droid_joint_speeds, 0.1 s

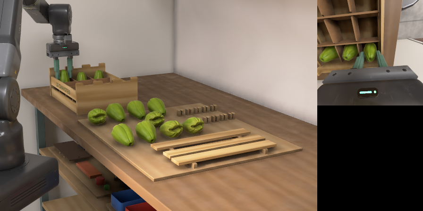R joints -21 43 70 0 67 149, 615 148 83, 0 0 -100, -79 61 0, 36. Torso joints 381. Camera -1004 -939 505, 88 38 -27, 40 -92 1

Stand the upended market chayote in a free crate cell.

[0.00, 0.06, 0.04, 0.00, -0.08, 0.00, 0.54, 0.000]
